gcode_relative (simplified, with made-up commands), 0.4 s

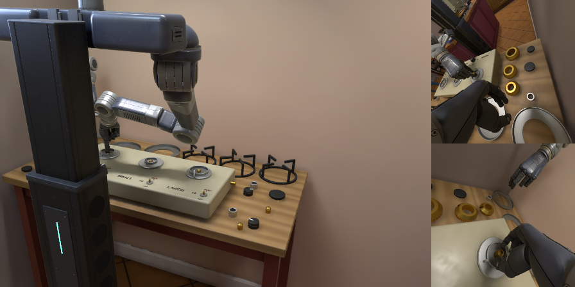R 306 219 109, 0 -1 -100, 77 64 -1, 13, tips 15 27 124, 15 67 125, 7 42 71, -10 40 64, -21 39 58. L 473 454 158, 15 8 -99, 85 49 17, 21, tips 15 -29 124, 23 -65 125, 6 -65 126, -10 -40 66, -21 -39 60. Base. Camera -707 -613 637, 87 32 -37, 36 -93 3

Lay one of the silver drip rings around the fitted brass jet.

T1 G91 G1 X-1.1 Y-0.3 Z0.0 A0.3 B0.2 C41.9 S12.7
T1 M100 (middle) 0.0 1.2 2.4
T1 M100 (ring) 0.0 0.0 1.1
T1 M100 (little) -0.6 0.1 1.2
T2 G91 G1 X0.0 Y0.0 Z0.0 A0.0 B0.0 C0.0 S21.0
